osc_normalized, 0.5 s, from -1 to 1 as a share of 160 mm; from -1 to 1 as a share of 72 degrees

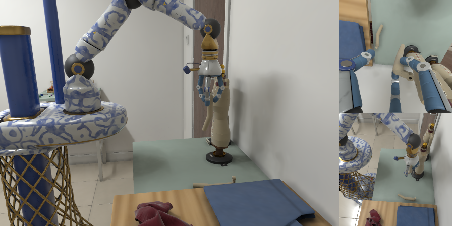R 546 -135 312, 1 1 -100, 40 92 2, 50, tips 0 -58 146, 18 9 148, -18 10 148. Base. Camera 260 -1120 533, 13 96 -26, 99 -14 -2

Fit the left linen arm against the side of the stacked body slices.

[0.165, 0.082, 0.221, -0.072, 0.014, 0.241, 0.51, 0.000, 0.000, 0.000, 0.000, 0.000, 0.000, 0.000, 0.000, 0.000, 0.000, 0.000, 0.000]
